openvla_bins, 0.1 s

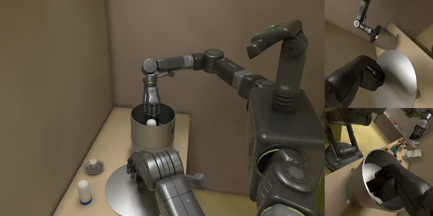R -35 35 1154, -5 85 53, 18 53 -83, 34, tips 12 22 124, 22 71 125, 3 71 125, -12 66 121, -28 68 109. L -57 206 692, -37 74 57, -2 60 -80, 18, tips 13 -32 124, 21 -64 125, 4 -66 125, -12 -60 122, -28 -63 110. Base. Camera 854, 4 -84 -54

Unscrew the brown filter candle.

128 127 129 129 97 108 51 128 128 128 128 128 128 128 128 128 128 128 128 128 128 128 128 128 128 128 128 128 9 128 128 128 128 128 128 128 128 128 128 128 128 128 128 128 128 128 128
